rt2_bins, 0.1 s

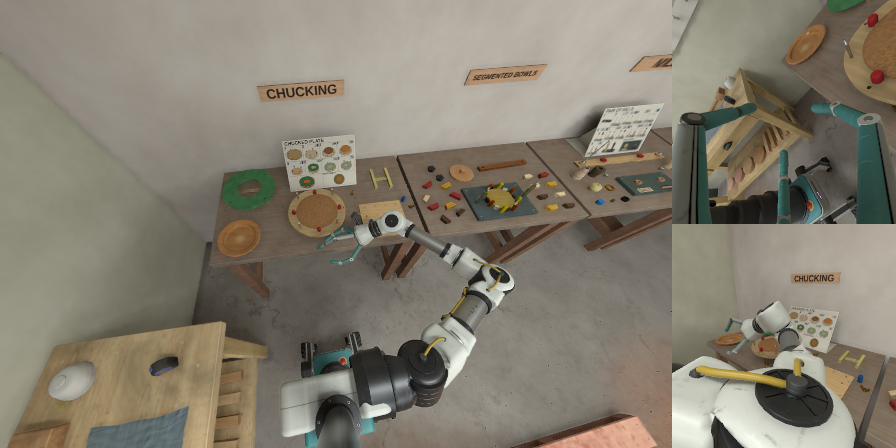R 484 -47 174, 0 87 -50, 17 -49 -85, 94, tips 0 -54 199, 46 27 199, -46 27 199. Base. Head -10 58. Camera 90 -21 1005, 52 -9 -85, -17 -98 0

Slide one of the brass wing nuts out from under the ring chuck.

0 129 128 129 123 124 130 117 128 128 128 128 128 128 128 128 128 128 128 128 128 128
